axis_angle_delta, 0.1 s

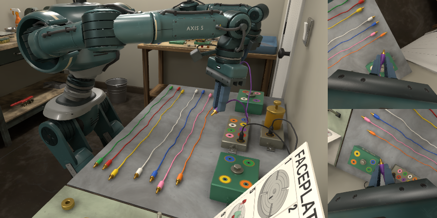R 572 -178 194, -7 -6 -100, -68 73 0, 12. L 574 303 194, -23 22 -95, 67 74 0, 12. Base. Camera 657 -809 484, -33 84 -44, 93 36 0

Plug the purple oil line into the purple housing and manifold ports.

right position: 0.9 5.0 2.7; rotation: 0.34 -0.41 -0.85 11.8; gripper: 0.0
left position: 0.8 -1.9 2.6; rotation: -0.31 -0.42 0.85 12.4; gripper: 0.0
base: 0.0 0.0 0.0
